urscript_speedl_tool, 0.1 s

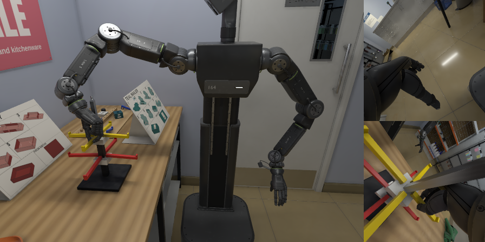R -333 373 712, -11 96 -26, 99 11 -4, 8, tips 13 28 105, 18 48 105, 3 47 105, -8 34 56, -18 33 50. L 456 798 867, 0 100 0, 9 0 100, 81, tips 13 10 103, 18 -89 104, 3 -90 105, -11 -90 102, -24 -88 86. Base. Camera 1386, -1 39 92, 100 2 0

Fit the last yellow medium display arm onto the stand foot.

speedl(in_tool([0.000, 0.000, 0.000, 0.00, 0.00, 0.00]), a=5) # right
rq_move(255) # right
set_thumb([-0.017, -0.104, 0.038]) # right
set_index([-0.005, 0.061, 0.033]) # right
set_middle([-0.007, 0.043, 0.026]) # right
set_ring([0.000, 0.000, 0.000]) # right
set_little([0.000, 0.000, 0.000]) # right
speedl(in_tool([0.000, 0.000, 0.000, 0.00, 0.00, 0.00]), a=5) # left
rq_move(0) # left
set_thumb([0.000, 0.000, 0.000]) # left
set_index([0.000, 0.000, 0.000]) # left
set_middle([0.000, 0.000, 0.000]) # left
set_ring([0.000, 0.000, 0.000]) # left
set_little([0.000, 0.000, 0.000]) # left
set_base([0.000, 0.000, 0.00])
